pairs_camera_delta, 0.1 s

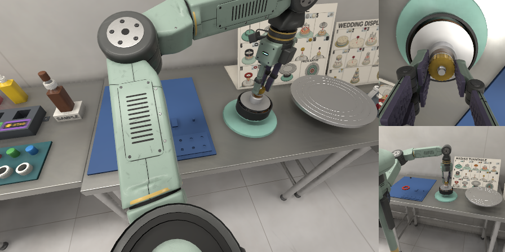R 226 -126 551, 0 64 77, -80 46 -39, 30. Base. Head -10 50. Camera 485, 0 -64 -77

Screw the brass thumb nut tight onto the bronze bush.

rotation rx=+0.0 ry=+8.3 rz=+10.0 grip=-5 | base forward=+0 left=+0 turn_left=+0.0 | head pan=+0.0 tilt=-0.1
